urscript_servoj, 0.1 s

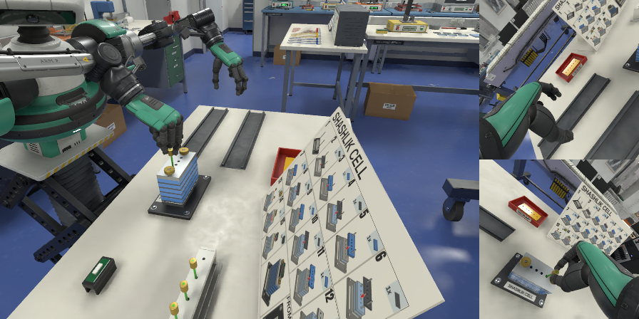R joints 129 42 -107 131 71 -72 86, 427 -45 157, 2 2 -100, 99 14 3, 2, tips 15 33 125, 16 56 126, 6 44 64, -10 42 58, -21 41 52. L joints 107 98 -80 131 87 -70 23, 415 322 182, 0 0 -100, -98 21 0, 77, tips 15 -1 124, 24 -93 125, 7 -93 126, -10 -40 66, -22 -39 59. Torso joints 230. Base. Camera 777 -516 496, -30 78 -54, 93 36 0
servoj([2.2505, 0.7395, -1.8631, 2.2892, 1.2420, -1.2553, 1.4967]) # right
rq_move(250) # right
set_thumb([0.015, 0.033, 0.125]) # right
set_index([0.016, 0.056, 0.126]) # right
set_middle([0.006, 0.044, 0.064]) # right
set_ring([-0.010, 0.042, 0.058]) # right
set_little([-0.021, 0.041, 0.052]) # right
servoj([1.8646, 1.7069, -1.4050, 2.2864, 1.5257, -1.2240, 0.4048]) # left
rq_move(51) # left
set_thumb([0.015, -0.001, 0.124]) # left
set_index([0.024, -0.093, 0.125]) # left
set_middle([0.007, -0.093, 0.126]) # left
set_ring([-0.010, -0.040, 0.066]) # left
set_little([-0.022, -0.039, 0.059]) # left
set_torso([0.230])
set_base([0.000, 0.000, 0.0000])

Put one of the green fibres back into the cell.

servoj([2.2071, 0.7332, -1.8945, 2.3014, 1.1676, -1.2407, 1.5353]) # right
rq_move(254) # right
set_thumb([0.016, 0.041, 0.123]) # right
set_index([0.017, 0.048, 0.124]) # right
set_ring([-0.011, 0.042, 0.057]) # right
set_little([-0.021, 0.041, 0.053]) # right
set_thumb([0.015, 0.000, 0.124]) # left
set_ring([-0.010, -0.041, 0.065]) # left
set_little([-0.021, -0.039, 0.059]) # left
set_base([0.000, 0.000, 0.0005])
